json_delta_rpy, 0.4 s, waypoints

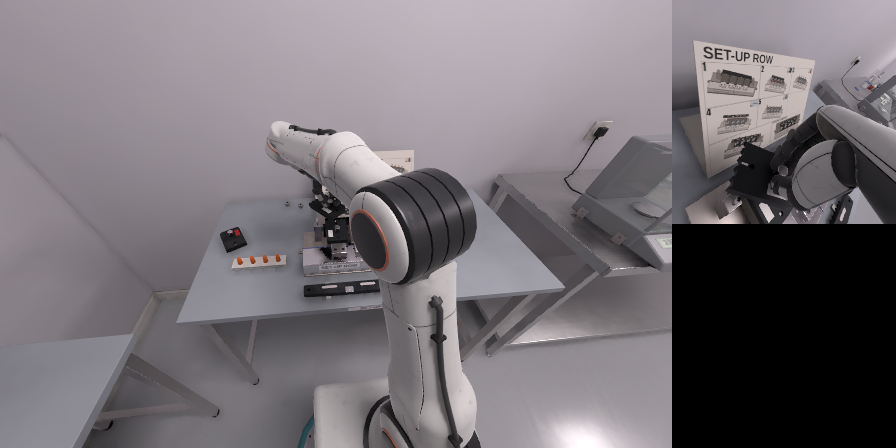R 669 102 1022, 6 -1 -100, 48 -88 3, 5, tips 21 52 176, 34 79 178, 9 79 177, -14 61 80, -31 59 72. Base. Head -6 42. Camera 25 149 1500, 74 -8 -67, -10 -99 0

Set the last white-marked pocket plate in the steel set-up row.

{"arm": {"position": {"x": -16.0, "y": -43.1, "z": -2.0}, "rotation": {"roll": -0.6, "pitch": 0.0, "yaw": -17.4}, "grip": 0.00, "thumb": {"thumb_x": 1.0, "thumb_y": 9.0, "thumb_z": -3.0}, "index": {"index_x": -1.9, "index_y": -6.1, "index_z": -2.0}, "middle": {"middle_x": 0.0, "middle_y": -3.0, "middle_z": -2.0}, "ring": {"ring_x": -0.2, "ring_y": 0.4, "ring_z": -0.4}, "little": {"little_x": 0.6, "little_y": -0.4, "little_z": 0.5}}}
